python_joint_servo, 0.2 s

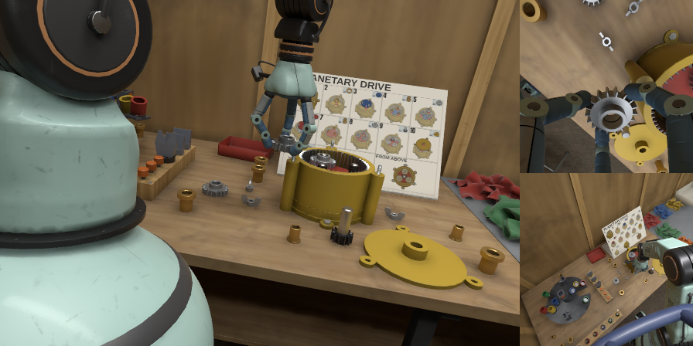R joints 30 14 122 7 36 34, 328 -194 159, 0 0 -100, 36 -93 0, 48, tips 0 -27 144, 32 12 146, -32 12 146. Torso joints 268. Base. Camera -334 -211 342, 93 7 -35, 12 -99 12
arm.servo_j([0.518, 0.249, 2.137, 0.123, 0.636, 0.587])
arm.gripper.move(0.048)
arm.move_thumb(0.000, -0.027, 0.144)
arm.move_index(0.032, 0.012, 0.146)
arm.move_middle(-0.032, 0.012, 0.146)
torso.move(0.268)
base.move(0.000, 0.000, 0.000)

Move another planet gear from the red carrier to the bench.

arm.servo_j([0.478, 0.241, 2.238, 0.139, 0.548, 0.886])
arm.gripper.move(0.033)
arm.move_thumb(0.000, -0.020, 0.142)
arm.move_index(0.011, 0.007, 0.139)
arm.move_middle(-0.012, 0.007, 0.139)
